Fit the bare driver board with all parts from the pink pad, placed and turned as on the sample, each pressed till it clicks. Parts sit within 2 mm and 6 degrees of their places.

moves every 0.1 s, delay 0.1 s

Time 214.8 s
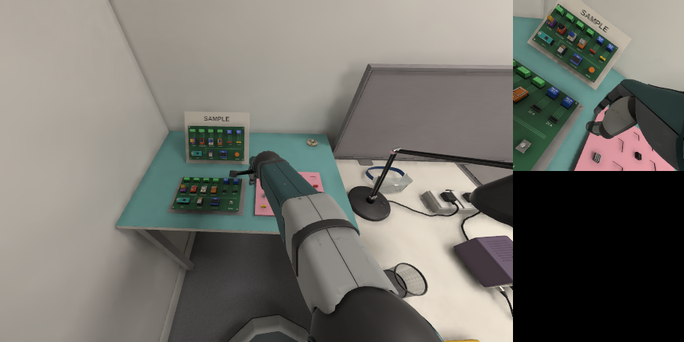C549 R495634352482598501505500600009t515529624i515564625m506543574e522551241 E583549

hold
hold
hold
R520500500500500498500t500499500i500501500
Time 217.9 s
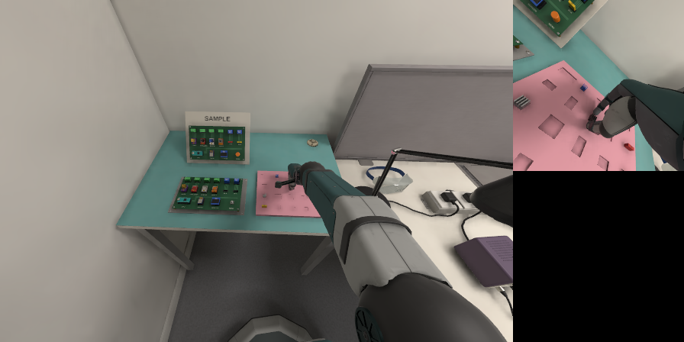C549 R534644353499600503505497600006t515531624i515561625m506543574e535553244 E583549

Rt500504500i500496500
Rt500504500i501495500
Rt500503500i500499500
Rt500504499i500496499m500500499
R500501500t501507498i501494498m500500497
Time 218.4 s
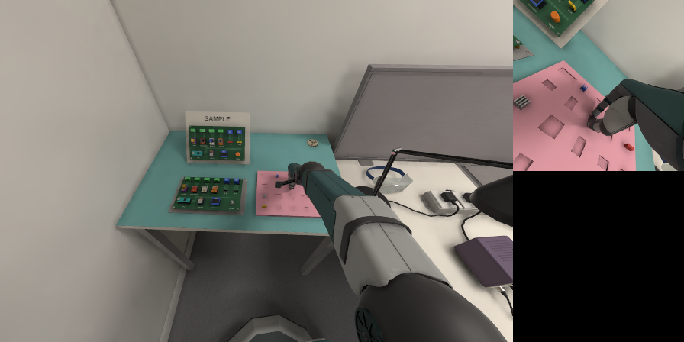C549 R534644353499600503505497600002t515534625i516558626m506543574e535553243 E583549

R500499500
R500495500t500508498i501492498m500500497
R500487500m500500497
R498480500m500500497
R488477501500501502500t501507498m500500497
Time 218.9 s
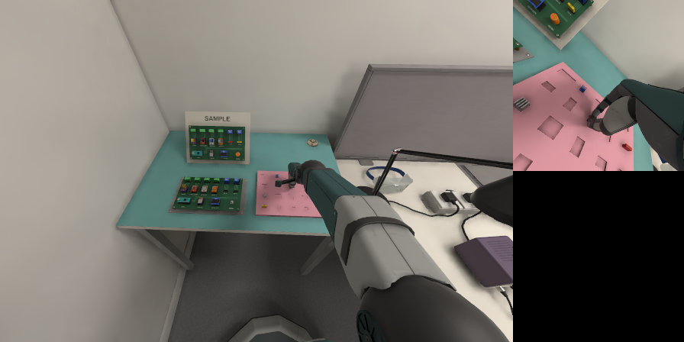C549 R534642352499600503505497600001t515535625i516557626m506543570e535552242 E583549

R476479503501501504500
R465487504502500505500m500500497
R459495505502499505500
R456499505501499505500
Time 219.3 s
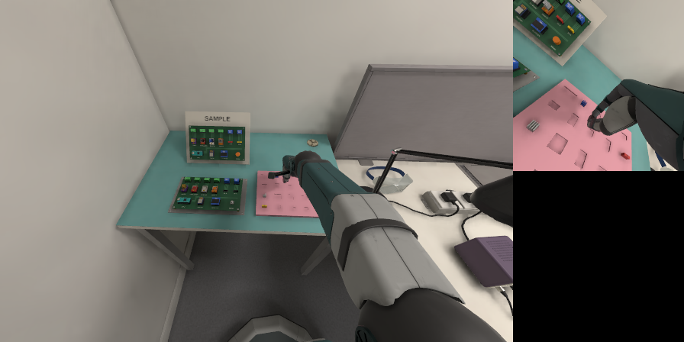C549 R526634354494600504506496600001t515535625i516557626m506544567e532550241 E583549

R457500505501499505500m500501498
R469500503501499504500
R482500501
R492500500500499500500
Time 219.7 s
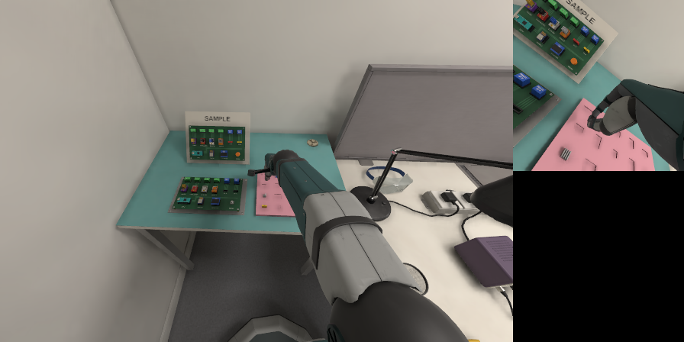C549 R510634356488599506505495600001t515535625i516557626m506545565e527552242 E583549

R497500500500499500500
hold
hold
hold
B494500500
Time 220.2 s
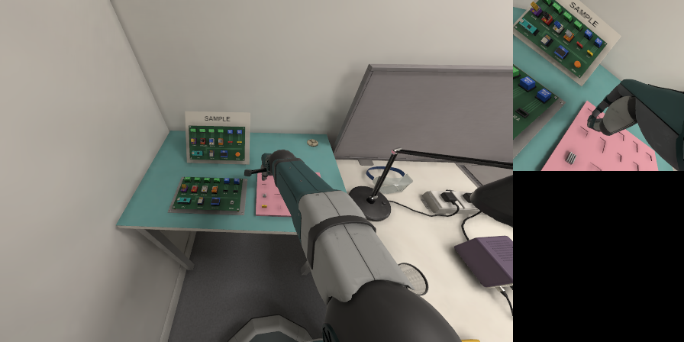C549 R507634356487599506504495600002t515535625i516557626m506545564e526552242 E583549

B482500500
B469500500
B457500500
B448500499
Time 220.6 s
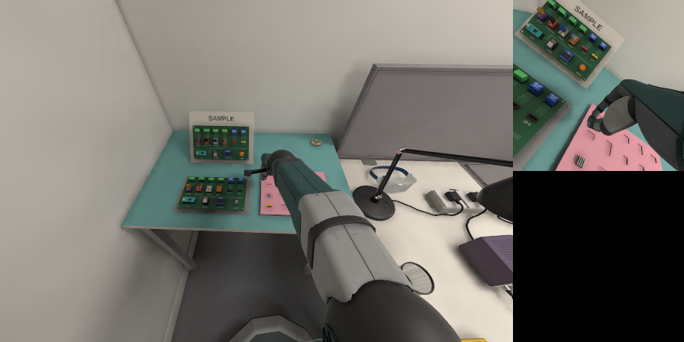C549 R507634356487599506504495600002t515535625i516557626m506545564e526552242 E583549

B441500499
B436500499
B434500499
B435500499
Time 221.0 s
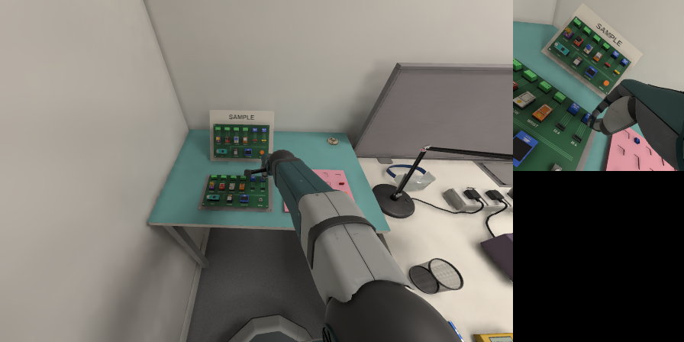C549 R507634356487599506504495600002t515535625i516557626m506545564e526552242 E583549

B439500500
B446500500
B455500500
B465500499
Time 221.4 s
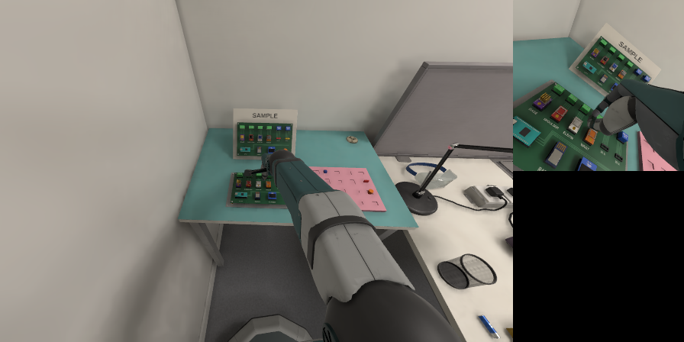C549 R508634356488599506504495600002t515535625i516557626m506545564e527552242 E583549

B477500500
hold
hold
hold
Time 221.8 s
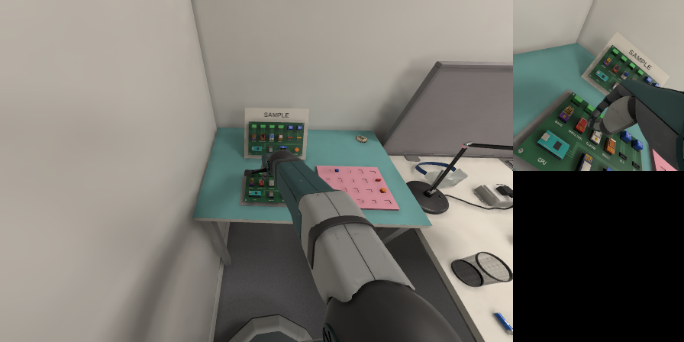C549 R508634356488599506504495600002t515535625i516557626m506545564e527552242 E583549

R497499499501501501500 B499500500
R494500499502502502500
R496504499
R498508500
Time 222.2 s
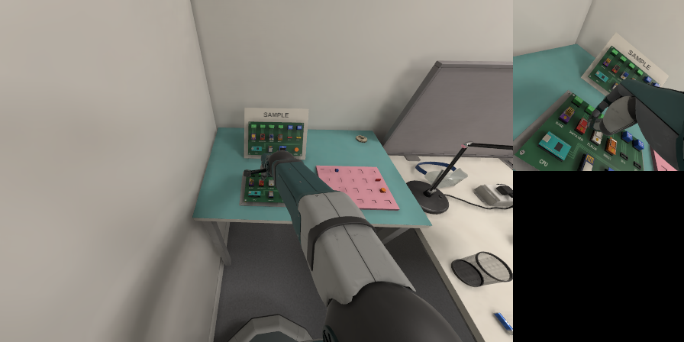C549 R506634356486599507505494600002t515535625i516557626m506545564e526552242 E583549

R499507500500500500500
Rt502507498
R500501500
hold
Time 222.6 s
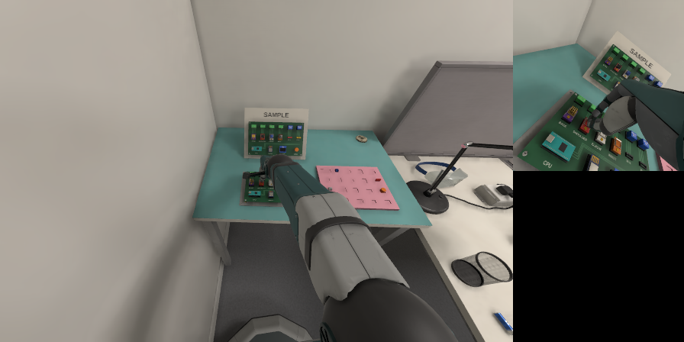C549 R506636356485599507506493600002t515535625i516557626m506545564e526552243 E583549

hold
hold
R500502499
R500504498499499499500
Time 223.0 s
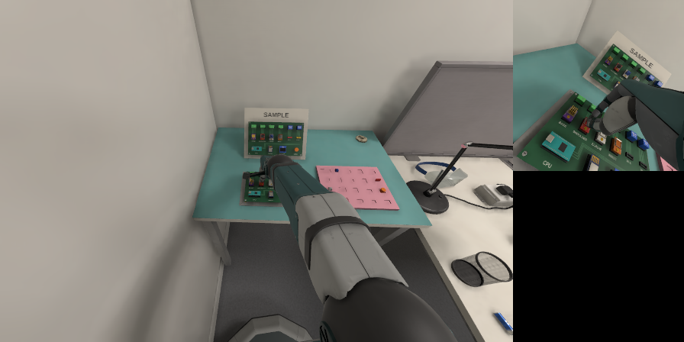C549 R506637356485599508506493600002t516535625i516557626m506545564e526552243 E583549

R500504498
R500503499
R500502500
hold
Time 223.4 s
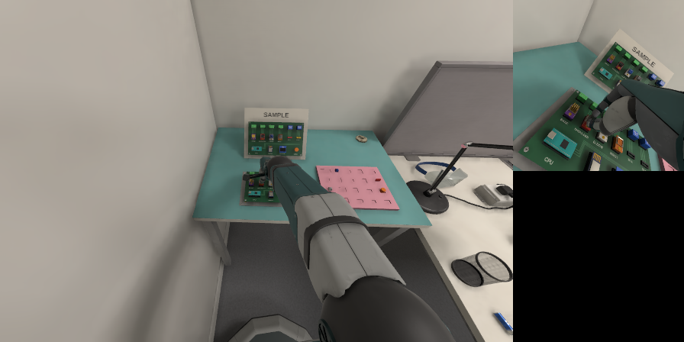C549 R506638356486599506505494600002t516535625i516557626m506545564e526553243 E583549

hold
hold
Rt500504499i500496499
Rt500501500i500499500
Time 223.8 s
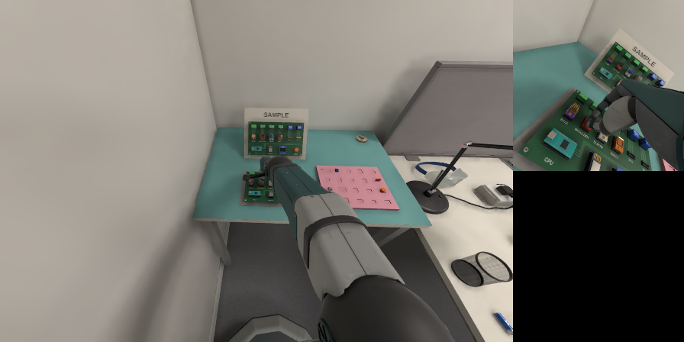C549 R506638356486599506505494600002t516534625i516557626m506545564e526553243 E583549

Rt500498500i500502500
Rt500496500i499504500
Rt500494499i499508499m500500502
Rm500499505
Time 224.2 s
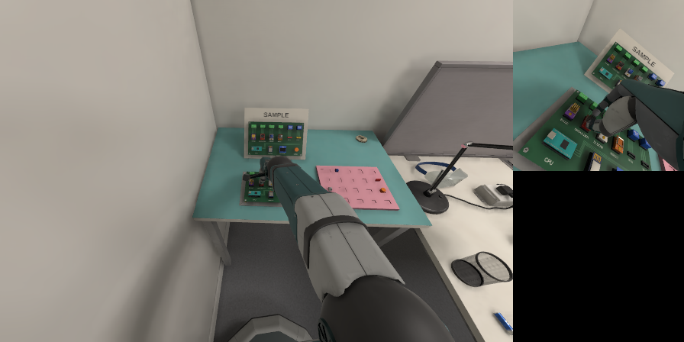C549 R506638356486599506505494600006t516531625i515560626m507545564e526553243 E583549

Rt500499500i500503500m500500504
Rm500501504
R500497500i500499500m500501503
R500492500
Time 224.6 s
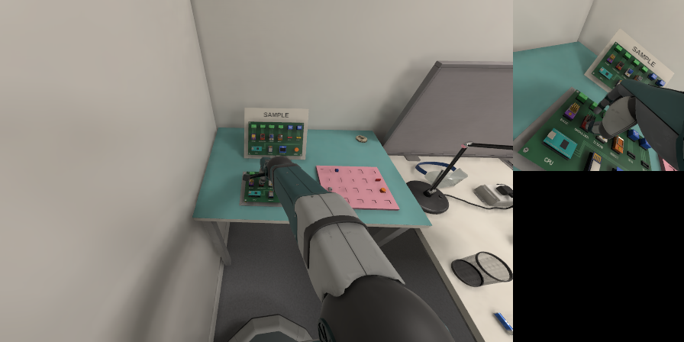C549 R506638356486599506505494600011t516529625i515565626m507545570e526553243 E583549

R500490495498500500500m500500502
R499493488495500500500t499500500
R499497487495500500500m500500502
R499499492497500500500
